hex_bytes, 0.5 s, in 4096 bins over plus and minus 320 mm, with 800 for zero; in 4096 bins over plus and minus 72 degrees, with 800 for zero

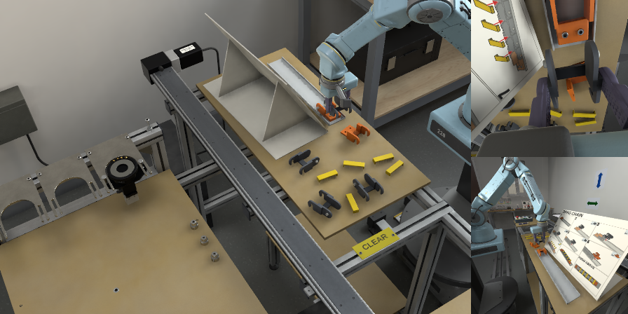R 194 1186 1300, -3 100 -2, 87 4 50, 50. Base. Camera 1272, -5 73 68, 100 7 0

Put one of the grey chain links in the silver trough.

A4086085082E80A8036EF800800800
